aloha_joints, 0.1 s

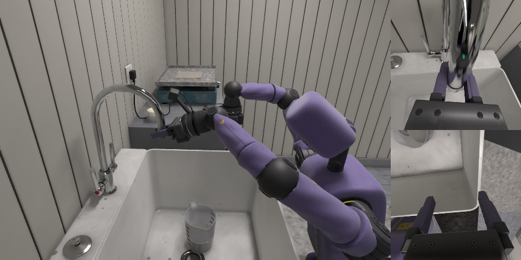R joints 1 127 30 94 128 -99 21, 342 -288 411, 0 0 -100, 0 -100 0, 68. L joints 139 0 -99 59 68 -57 61, 568 -69 527, 92 -18 -34, -19 -98 0, 23. Torso joints 165. Camera 417 586 853, 6 -90 -43, -100 -6 -1
[2.419, 0.007, -1.722, 1.028, 1.183, -0.995, 1.066, 0.34, 0.013, 2.221, 0.516, 1.646, 2.230, -1.729, 0.370, 1.00, 0.165]

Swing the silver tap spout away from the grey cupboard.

[2.419, 0.027, -1.722, 1.048, 1.180, -0.995, 1.067, 0.27, 0.014, 2.221, 0.516, 1.646, 2.230, -1.729, 0.371, 1.00, 0.165]
